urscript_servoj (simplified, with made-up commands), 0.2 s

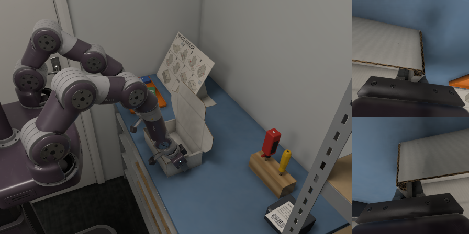R joints -10 41 58 65 22 -11 -14, 519 -126 29, 45 1 -89, -1 100 0, 14. L joints -12 34 79 41 -64 5 75, 513 114 22, 41 0 -91, -1 100 0, 14. Torso joints 854. Base. Camera 105 -848 956, 36 69 -63, 89 -45 1
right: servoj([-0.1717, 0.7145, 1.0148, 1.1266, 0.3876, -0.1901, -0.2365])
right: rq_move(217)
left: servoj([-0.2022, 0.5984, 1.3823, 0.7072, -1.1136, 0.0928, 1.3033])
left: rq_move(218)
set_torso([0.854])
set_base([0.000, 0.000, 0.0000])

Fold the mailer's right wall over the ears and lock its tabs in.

right: servoj([-0.1702, 0.7546, 1.0254, 1.0788, 0.3633, -0.1843, -0.2204])
right: rq_move(230)
left: servoj([-0.2041, 0.6056, 1.4462, 0.6176, -1.1301, 0.1039, 1.3254])
left: rq_move(229)
set_torso([0.852])
set_base([0.000, 0.000, 0.0001])
